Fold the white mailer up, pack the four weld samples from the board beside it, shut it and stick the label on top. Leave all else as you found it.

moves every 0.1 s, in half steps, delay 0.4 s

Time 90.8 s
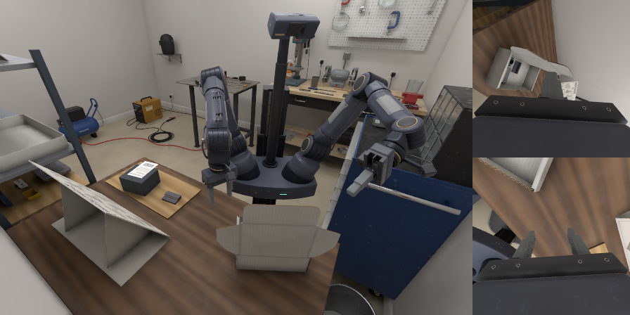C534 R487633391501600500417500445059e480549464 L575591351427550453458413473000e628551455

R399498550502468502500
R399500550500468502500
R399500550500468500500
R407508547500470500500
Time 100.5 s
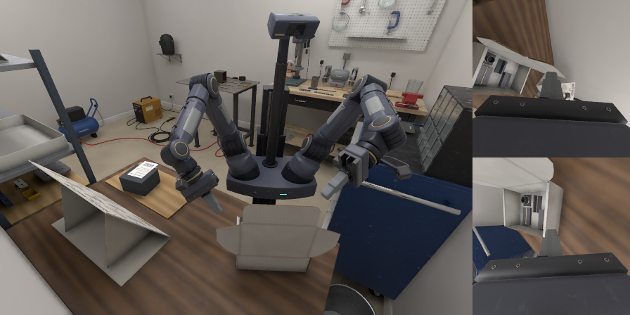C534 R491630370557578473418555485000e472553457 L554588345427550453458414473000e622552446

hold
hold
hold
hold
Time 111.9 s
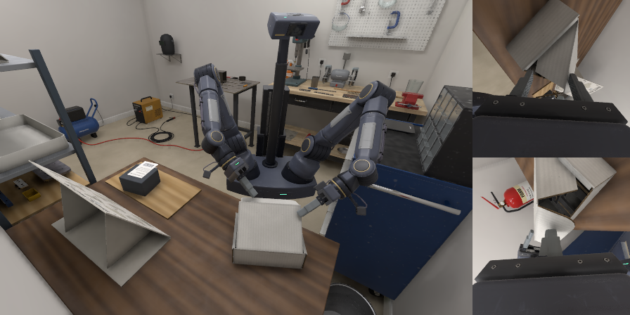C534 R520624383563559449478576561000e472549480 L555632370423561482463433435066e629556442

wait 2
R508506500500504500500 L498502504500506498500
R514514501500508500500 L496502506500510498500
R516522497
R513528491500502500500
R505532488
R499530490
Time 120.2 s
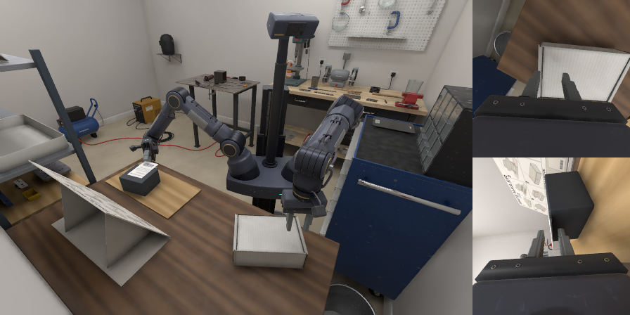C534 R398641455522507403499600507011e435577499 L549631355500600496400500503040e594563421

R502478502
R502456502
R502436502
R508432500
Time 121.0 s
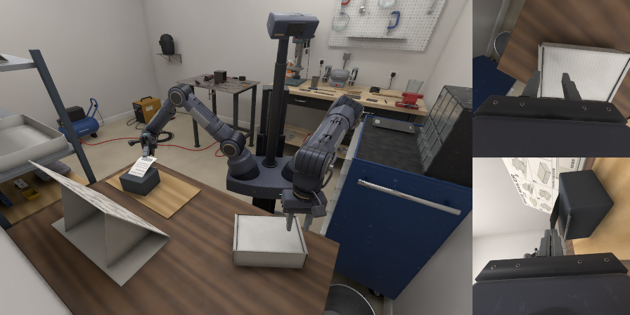C534 R399629455522507403499600507000e440570497 L549630355500600496400500503040e594563421

R596496437504494500500
R598498437502492500500
R594498439502492500500
R594498437504492500500
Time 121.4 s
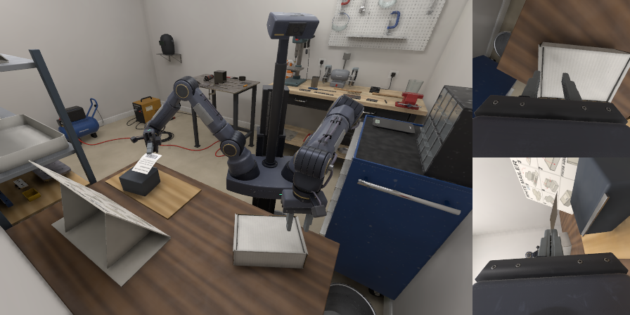C534 R412624445526509404499600509000e449561492 L549631355500600496400500503040e594563421

R598498435504492500500
R596498437504494500500
R596496439504494498500
R594496439504492498500
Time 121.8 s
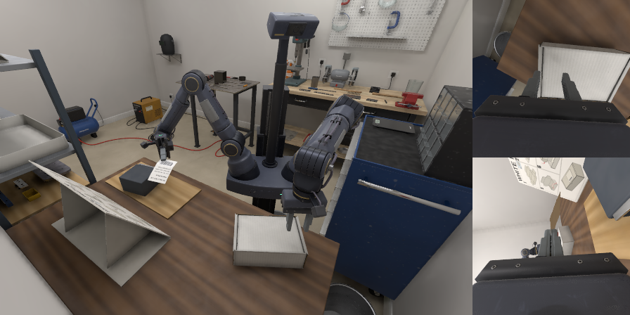C534 R433624431530511405498599511000e460554487 L549631355500600496400500503040e594563421

R596498437504492500500
R594498439504494500500
R598496437502494500500
R596496439502494500500
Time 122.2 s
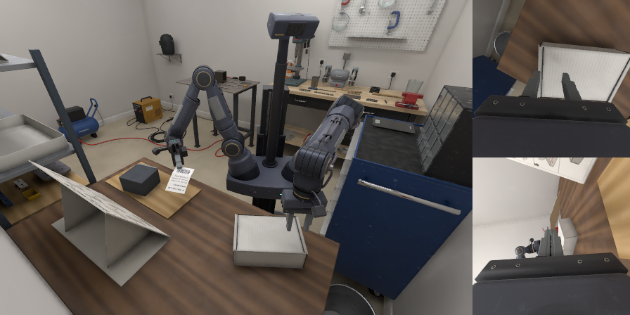C534 R450624419534513407499599513000e468550485 L549631355500600496400500503040e594563421

R594496439504492500500
R594496437504492500500
R594496435502494500500
R596496437502494498500
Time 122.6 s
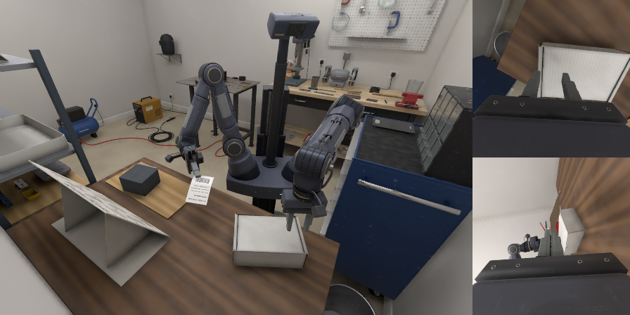C534 R473624403540515409498599515000e477547486 L549631355500600496400500503040e594563421

R594496439504494498500
R592496437504494500500e430528462
R596496435502494500500e417540441
R592498437502494498500
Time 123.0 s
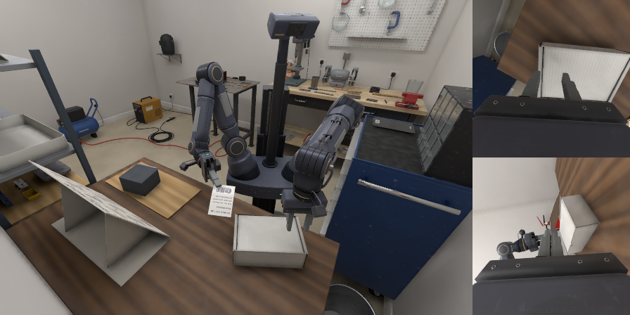C534 R491623391544517412497598518000e475548487 L549631355500600496400500503040e594563421

R575518452502494498500
R550540469502496500500
R525554483
R510558495
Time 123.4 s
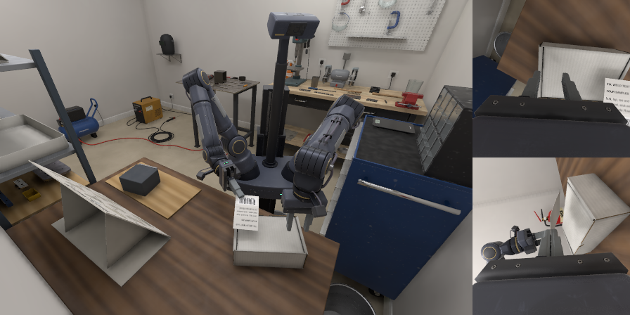C534 R511623378548519414496598520000e461554479 L549631355500600496400500503040e594563421

R502550500
R500536502e480532465
R500518502
hold
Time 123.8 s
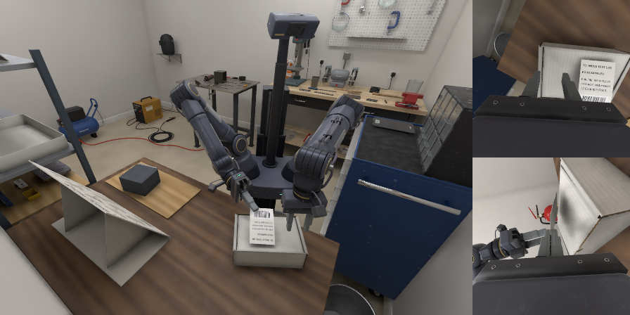C534 R520634372550520416496598521000e451565457 L549631355500600496400500503040e594563421

hold
hold
L482504499
L460510496502500500500
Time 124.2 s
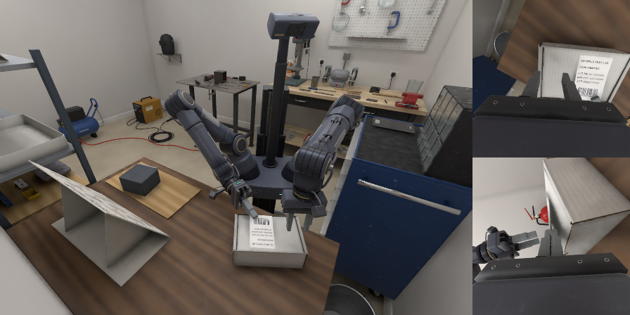C534 R520639372550520416496598521000e448569453 L549631355500600496400500503040e594563421

L434518492
L417522487504502500500
L409526487
R502500502 L420528489502500500500
L446530495
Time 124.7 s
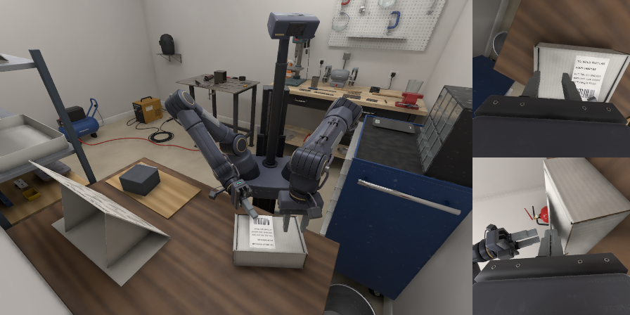C534 R520639372550520416496598521000e448569453 L545632354500600497400500503040e591565420

R502498502500500500513 L478532497
R502494500 L496528500
R502492500 L502522502
L502512502
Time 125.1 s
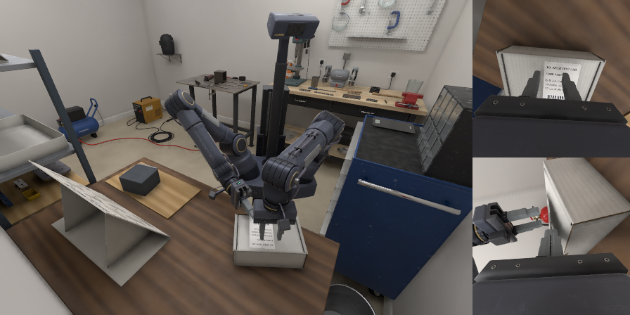C534 R520639372550520416496598521000e448569452 L526638351500600500400500504040e574577412

R502494502
L502506500502500500500
R500496504
R493496518 L502506500500500500500
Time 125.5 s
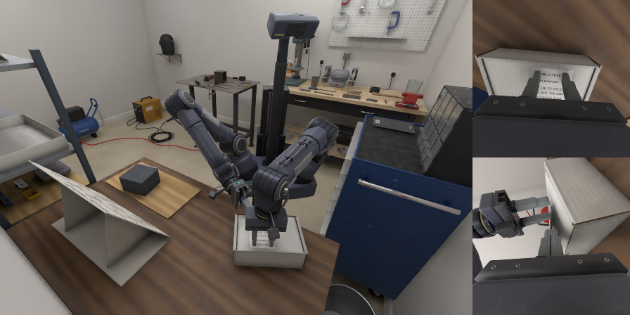C534 R520638372550520416496598521000e448568453 L524643351500600499400500504040e574578412

R484492533 L502506502496500500500
R471486546 L502506502492500500500
R461482554 L502506502492500502500
R447478549 L502506502492500502500
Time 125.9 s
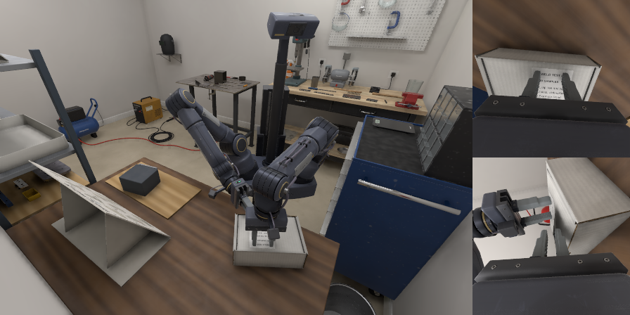C534 R520637373550520416496598521013e449567455 L524643351500600500400500504040e574579412

R440474537 L502504502494500500500
R432472530 L502494506
R430472526 L503486514504500500500
R441474523 L504486532510500501500
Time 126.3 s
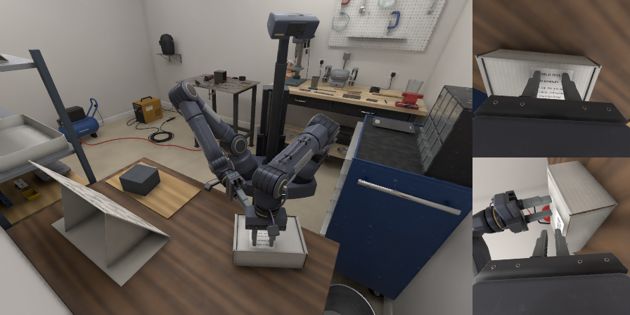C534 R512635382550520416496598521013e452560470 L524643351499600494400500503040e575576414

R461480518 L504498542512500501500
R479488511 L502512532510500501500
L503518514
L504514504492500500500
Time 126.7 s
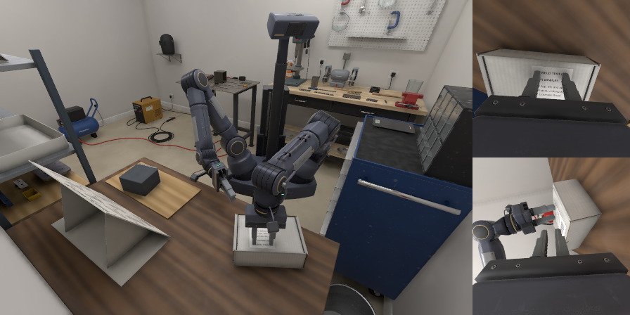C534 R498629388550521416496598521013e464552483 L524641353500600495400500503040e576574415

L502506504484500499500
L504496508
L503486516500500500500
L502486530508500500500
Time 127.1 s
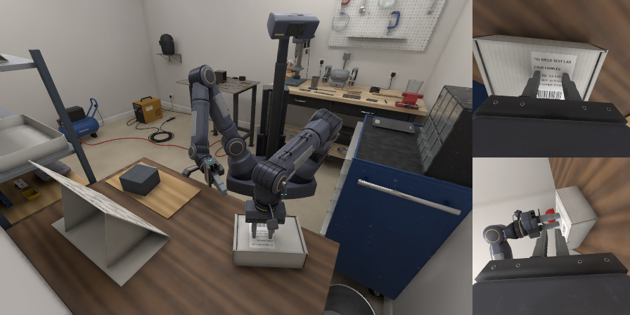C534 R494627390550520416496598521013e466551484 L524643358500600499400500503040e577572416

L502494542512500501500
L504512532510500501500
L503520516
L502514504494500500500
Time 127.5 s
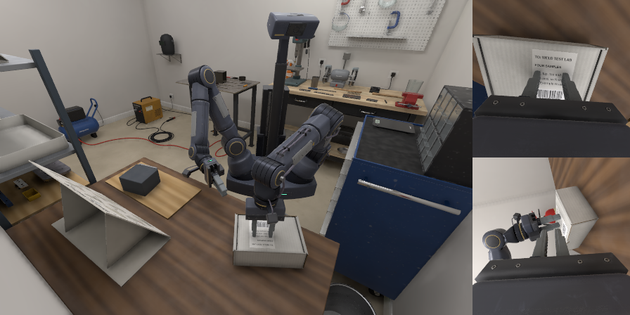C534 R494627390550520416496598521013e466551484 L525642359500600494400500503040e578569419

L502506504486500499500
L502496508
L503486516500500500500
L502486530508500500500
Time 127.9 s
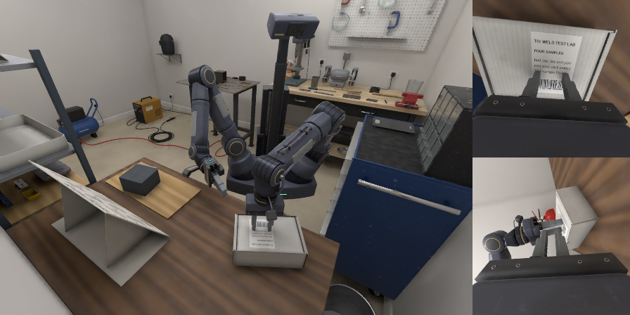C534 R494627390550520416496598521013e466551484 L525643365500600499400500503040e579567420

L504496542512500501500
L502512532510502501500
L503518514
L502514504494500500500
